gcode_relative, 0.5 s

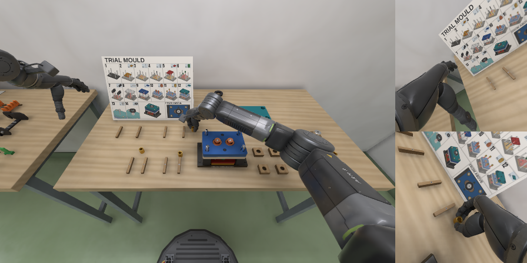R 576 21 21, 0 0 -100, 86 51 0, 12, tips 16 32 124, 24 60 125, 6 58 125, -10 40 61, -21 39 55. L 520 441 204, 1 0 -100, -100 -1 -1, 96, tips 15 31 112, 21 -123 112, 4 -124 113, -13 -124 110, -29 -120 89. Base. Head 0 46. Camera 91 3 529, 67 0 -74, 0 -100 0

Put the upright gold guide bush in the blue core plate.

T1 G91 G1 X-2.9 Y-4.1 Z18.0 A0.0 B0.0 C0.0 S0.0
T1 M100 (thumb) -0.4 1.2 -0.1
T1 M100 (middle) 0.2 -1.0 0.2
T1 M100 (ring) 0.1 0.4 -3.1
T1 M100 (little) -0.9 1.2 -3.4
